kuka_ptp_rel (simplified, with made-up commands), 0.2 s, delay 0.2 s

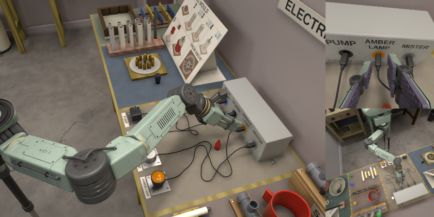R joints 54 106 -94 95 -118 53 56, 944 -80 104, 76 -8 -64, -4 -100 9, 26. Torso joints 591. Base. Camera 491 -636 849, 23 66 -71, 95 -32 1

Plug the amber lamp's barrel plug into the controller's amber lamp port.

PTP_REL {A1 3.97, A2 0.35, A3 5.22, A4 5.22, A5 2.47, A6 4.52, A7 -0.50}
